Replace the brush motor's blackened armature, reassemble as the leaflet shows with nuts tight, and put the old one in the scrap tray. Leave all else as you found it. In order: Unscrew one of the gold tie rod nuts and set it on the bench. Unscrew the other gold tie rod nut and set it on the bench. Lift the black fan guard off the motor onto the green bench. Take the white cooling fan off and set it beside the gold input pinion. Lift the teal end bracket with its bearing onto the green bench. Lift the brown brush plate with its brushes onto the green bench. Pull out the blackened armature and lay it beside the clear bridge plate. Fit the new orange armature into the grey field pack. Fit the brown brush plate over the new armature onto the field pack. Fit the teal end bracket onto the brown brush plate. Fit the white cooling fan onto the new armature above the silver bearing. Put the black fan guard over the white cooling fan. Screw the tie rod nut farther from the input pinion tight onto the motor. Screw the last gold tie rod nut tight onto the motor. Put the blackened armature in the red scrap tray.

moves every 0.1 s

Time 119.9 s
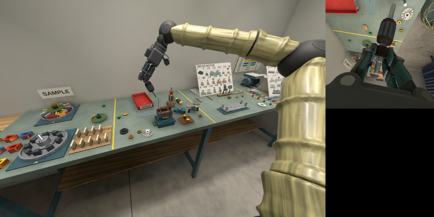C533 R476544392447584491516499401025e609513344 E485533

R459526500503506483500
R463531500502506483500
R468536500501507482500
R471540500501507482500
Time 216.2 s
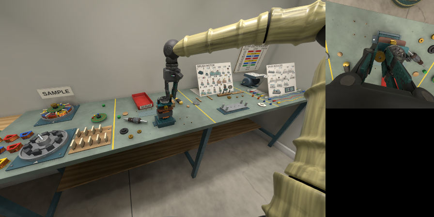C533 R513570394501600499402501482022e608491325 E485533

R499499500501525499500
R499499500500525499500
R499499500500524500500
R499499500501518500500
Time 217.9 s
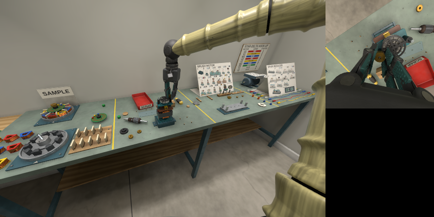C533 R513571394501600499410501544022e601483319 E485533

hold
hold
R499499500
hold
hold
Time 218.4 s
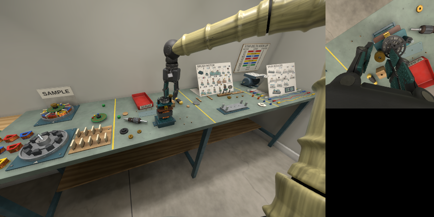C533 R513570394501600499410501543042e601483319 E485533

hold
R500494500500499500500
R499485499500496500500
R495477496500488500500
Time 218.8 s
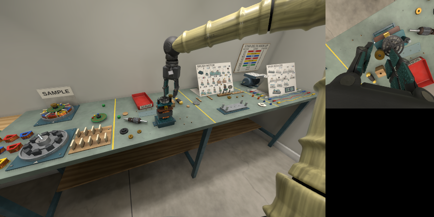C533 R512566394501600499408501538042e601483319 E485533

R489473492500478500500
R479477486500470500500
R467486478500464500500
R459499473500460500500
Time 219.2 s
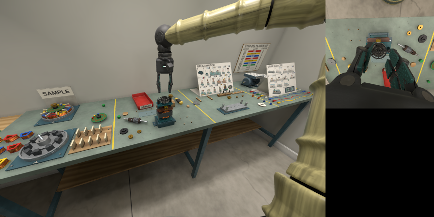C533 R501558386501600500401501490042e601484320 E485533

R455510471500458500500
R456518471500457500500
R458525471500456501500
R459530472499456501500
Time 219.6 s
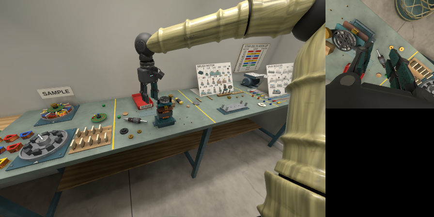C533 R482567374501600501428501430042e593488330 E485533

R461534475499456501500
R463538476500456500500
R466541477500456500500
R469544479499456501500
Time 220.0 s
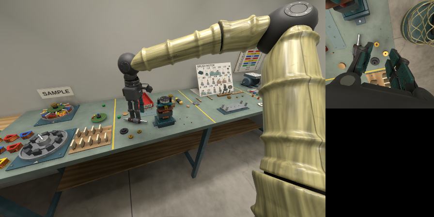C533 R468581364502600501480501402042e583496342 E485533

R472547482499456501500
R476550485499456501500
R481552487500456500500
R488539491500468500500
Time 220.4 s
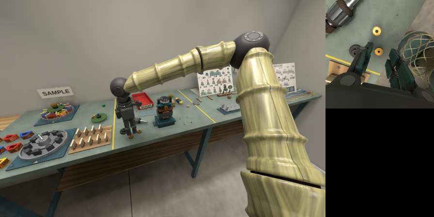C533 R457605357501600500551499414042e572510355 E485533

R495517496500486501500
R499502498500497501500
hold
hold
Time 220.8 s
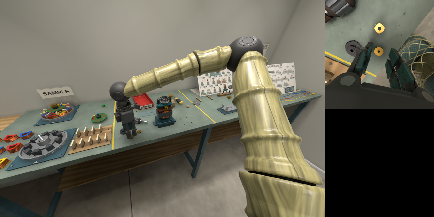C533 R457607356501600500557500418042e571513357 E485533

R500506500
R499513500
R499517500
R499517500
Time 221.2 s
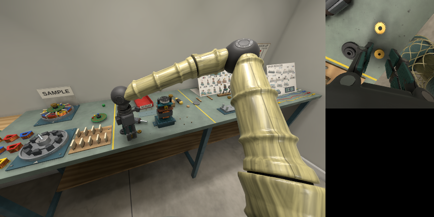C533 R456611356501600500557500418042e570515359 E485533

R500512500
R500506500
hold
hold
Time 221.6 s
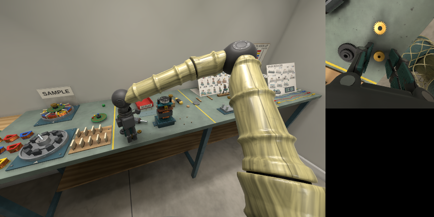C533 R456615356501600500557500418042e569516360 E485533

R500499500500500500460
R500499500500500500460
R500499500500500500460
hold
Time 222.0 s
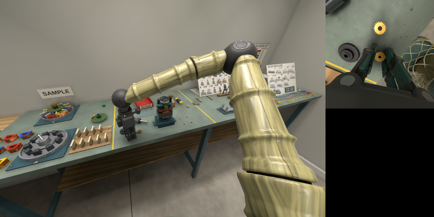C533 R456615356500600500557500418023e569516360 E485533

hold
R500494500500499500500
R500484500500496500500
R502471501500488500500
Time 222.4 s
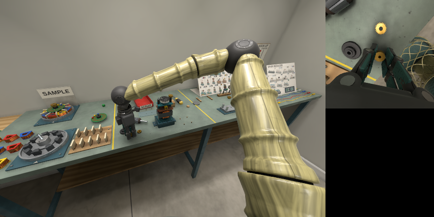C533 R456610356500600500561500421022e570515359 E485533

R506458504500478500500
R512450509500470500500
R518446514500466500500
R523447519500464499500
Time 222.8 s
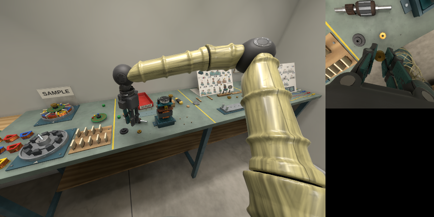C533 R463588361500600500590500457022e580514356 E485533

R528450523500463499500
R532454527500463499500
R536457530500463499500
R538463532500463499500
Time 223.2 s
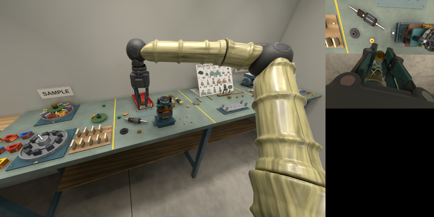C533 R477567374500600500599500513022e594517354 E485533

R540469533500464499500
R538480531500468499500
R533492527500473499500
R522505520501480499500
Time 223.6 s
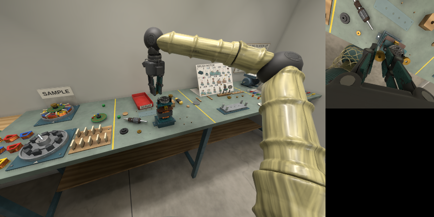C533 R492560386500600499583500555022e605524353 E485533

R511514510501487499500
R503513503500493499500
hold
hold
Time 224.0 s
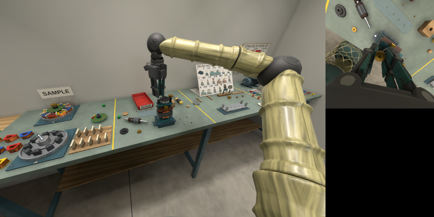C533 R494564388501600499578500563022e607527353 E485533

hold
R500501500501500501500
R500504500
R500505500
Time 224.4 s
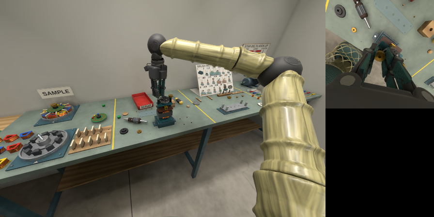C533 R494566388500600500578500563022e608528353 E485533

R499505500
R499505500
R500504500
R500504500
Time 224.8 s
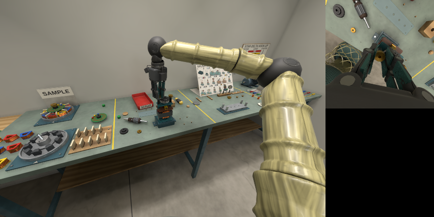C533 R494568388500600500578500563022e608529353 E485533

R499505500
R499504500
hold
hold
R500501500500522500500
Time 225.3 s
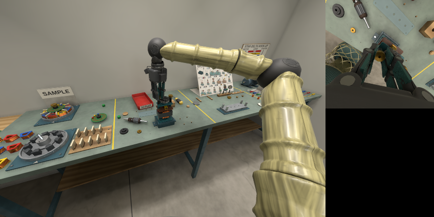C533 R494569388500600500578500563022e608529354 E485533

R500501500500544500500
R500501500500552500500
R500502500500552500500e500489494
R500502500500552500500
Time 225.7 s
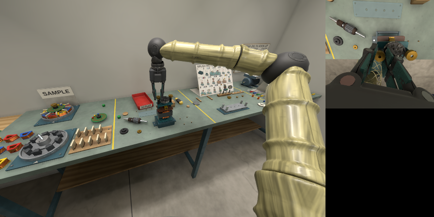C533 R494569388501600500600499495022e608524351 E485533

R500501500500552501500
R500501500500551501500
R500501500500551500500
R500501500500552500500
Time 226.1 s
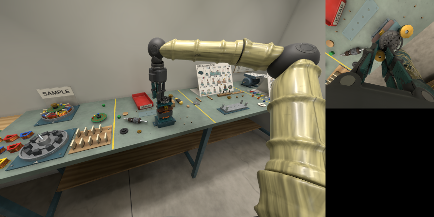C533 R494569388500600500567500425022e607517347 E485533

R500501499500552500500
R500501499500551500500
R500501499500552501500
R500501499500553501500
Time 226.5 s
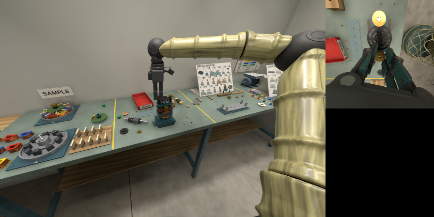C533 R494569388500600500503500400022e606509342 E485533

R500502499500553500500e495483490
R500502499500554500500
R500502499500554500500
R500502499500554500500
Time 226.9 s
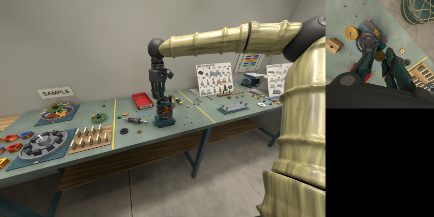C533 R494569388500600501422501437022e603500337 E485533

R500502499500554500500
R500502499500554500500
R500502499500555501500
R500502499500555501500
